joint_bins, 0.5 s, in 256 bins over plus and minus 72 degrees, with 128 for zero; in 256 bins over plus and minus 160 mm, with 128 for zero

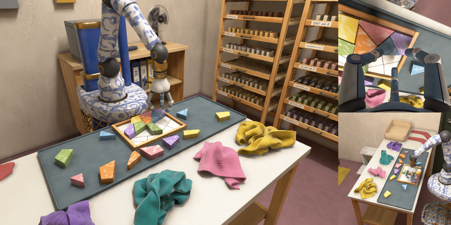R joints -16 9 1 128 -1 43 -61, 384 96 70, 1 0 -100, 21 98 0, 55, tips 0 -36 147, 30 17 146, -31 18 146. Torso joints 496. Base. Camera 1124 -415 531, -70 53 -48, 60 80 -1

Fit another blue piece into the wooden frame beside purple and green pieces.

117 147 136 104 123 133 99 104 128 128 128 128 129 129 128 128 128 128 128 128 128
